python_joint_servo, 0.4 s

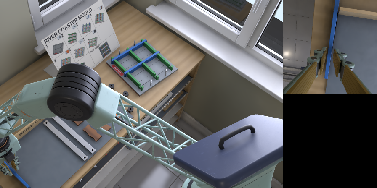R joints -31 48 94 4 38 28, 746 443 869, -1 4 -100, 1 -100 -4, 21. Torso joints 121. Camera 72 567 2289, 30 -47 -83, -76 -65 9
arm.servo_j([-0.539, 0.841, 1.634, 0.061, 0.663, 0.485])
arm.gripper.move(0.021)
torso.move(0.121)

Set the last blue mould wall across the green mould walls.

arm.servo_j([-0.529, 0.866, 1.648, 0.109, 0.615, 0.432])
